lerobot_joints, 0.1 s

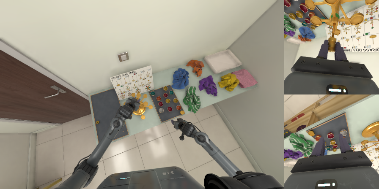R joints -37 39 -11 117 -17 -52 52, 266 -300 190, 35 1 -94, 0 100 1, 46. L joints -3 13 -35 110 -3 -58 13, 455 12 309, 58 -33 -74, 50 87 0, 25. Torso joints 726. Base. Head -6 69. Camera 216 -6 1033, 36 -4 -93, -10 -99 0
{"right_j1.pos": -36.9, "right_j2.pos": 38.5, "right_j3.pos": -10.7, "right_j4.pos": 117.5, "right_j5.pos": -16.8, "right_j6.pos": -51.6, "right_j7.pos": 52.1, "right_grip.pos": 49, "left_j1.pos": -2.9, "left_j2.pos": 12.6, "left_j3.pos": -35.3, "left_j4.pos": 109.8, "left_j5.pos": -3.5, "left_j6.pos": -58.3, "left_j7.pos": 13.4, "left_grip.pos": 27, "t1.pos": 725.6, "forward.pos": 0.0, "left.pos": 0.0, "turn_left.pos": 0.0, "pan.pos": -5.8, "tilt.pos": 68.7}

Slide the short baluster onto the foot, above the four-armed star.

{"right_j1.pos": -36.9, "right_j2.pos": 38.5, "right_j3.pos": -10.7, "right_j4.pos": 117.5, "right_j5.pos": -16.8, "right_j6.pos": -51.6, "right_j7.pos": 52.1, "right_grip.pos": 49, "left_j1.pos": -2.9, "left_j2.pos": 12.7, "left_j3.pos": -35.7, "left_j4.pos": 108.4, "left_j5.pos": -2.9, "left_j6.pos": -56.8, "left_j7.pos": 13.2, "left_grip.pos": 0, "t1.pos": 725.6, "forward.pos": 0.0, "left.pos": 0.1, "turn_left.pos": 0.0, "pan.pos": -5.6, "tilt.pos": 68.7}
